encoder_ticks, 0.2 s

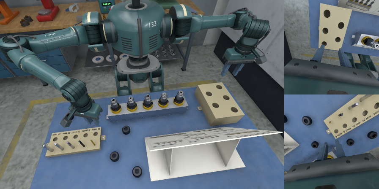R joints 107 56 -113 111 -84 79 -107, 429 -252 146, 0 0 -100, -35 -94 0, 24. L joints 101 91 -84 123 100 -105 29, 316 397 237, 0 0 -100, -8 -100 0, 46. Torso joints 425. Base. Camera 760 -64 690, -64 6 -77, 13 99 -3
3270,2682,765,3310,1093,2945,831,24,3200,3084,1096,3447,3183,854,2375,46,425,0,0,2048

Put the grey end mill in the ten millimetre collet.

3266,2718,739,3236,1090,2937,701,24,3201,3083,1096,3447,3183,853,2375,46,425,0,0,2048
